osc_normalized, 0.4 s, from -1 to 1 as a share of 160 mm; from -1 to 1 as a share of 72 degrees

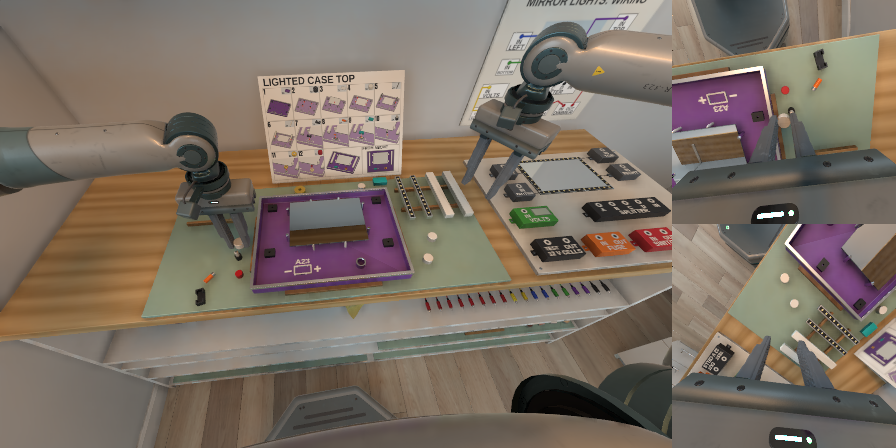R 518 -398 172, 0 0 -100, 87 48 0, 50. L 516 154 80, -1 1 -100, 5 100 1, 23. Base. Camera 131 -13 577, 63 -10 -77, -15 -99 0

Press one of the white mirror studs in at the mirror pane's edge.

[0.000, -0.002, -0.001, 0.000, 0.000, 0.000, 0.23, 0.150, -0.505, -0.031, 0.000, 0.000, 0.000, 1.00, 0.000, 0.000, 0.000]
